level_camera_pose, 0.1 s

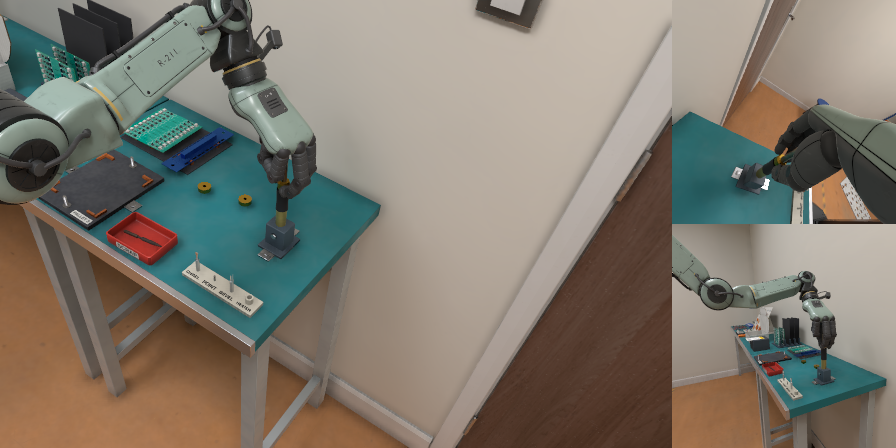R -17 551 674, 0 100 0, 75 0 -67, 16, tips 19 39 149, 31 75 150, 7 74 150, -14 51 68. Camera 702, 9 69 72, 99 -13 0
R496638418500600500575500433016t500500500i500500500m500500500r500500500

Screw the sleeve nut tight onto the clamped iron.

R496638418500600500580500441027t500494499i500505500m500506500r500499507
